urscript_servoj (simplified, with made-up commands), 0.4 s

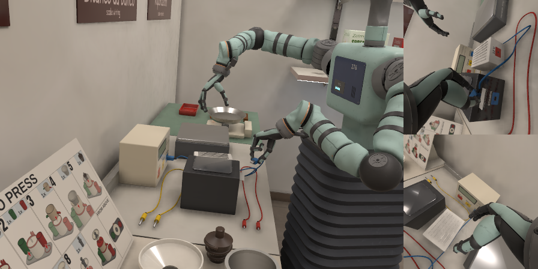R joints 86 63 -79 106 104 -73 97, 489 -136 261, -31 32 -90, 93 -8 -35, 65, tips 13 1 105, 18 78 106, 4 81 105. L joints 35 45 -53 134 42 -93 56, 394 99 157, 31 18 -93, -70 70 -10, 4, tips 13 -28 104, 13 -52 105, 6 -38 53. Torso joints 306. Base. Camera 759 1120 574, -17 -93 -31, -98 15 8
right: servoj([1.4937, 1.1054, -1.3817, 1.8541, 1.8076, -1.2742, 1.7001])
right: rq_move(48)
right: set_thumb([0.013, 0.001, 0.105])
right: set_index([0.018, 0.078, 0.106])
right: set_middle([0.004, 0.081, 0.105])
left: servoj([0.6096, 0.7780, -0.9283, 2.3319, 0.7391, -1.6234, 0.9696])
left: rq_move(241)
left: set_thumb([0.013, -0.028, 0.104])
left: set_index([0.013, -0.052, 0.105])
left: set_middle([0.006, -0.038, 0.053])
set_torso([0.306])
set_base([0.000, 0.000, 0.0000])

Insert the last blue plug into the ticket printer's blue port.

right: servoj([1.4823, 0.8735, -1.3972, 1.6509, 1.7358, -1.2217, 1.8026])
right: rq_move(35)
right: set_thumb([0.012, -0.001, 0.105])
right: set_index([0.018, 0.081, 0.106])
left: servoj([0.6751, 0.9102, -1.0096, 2.2578, 0.8192, -1.2364, 0.6025])
left: rq_move(255)
left: set_thumb([0.015, -0.051, 0.094])
left: set_index([0.017, -0.030, 0.095])
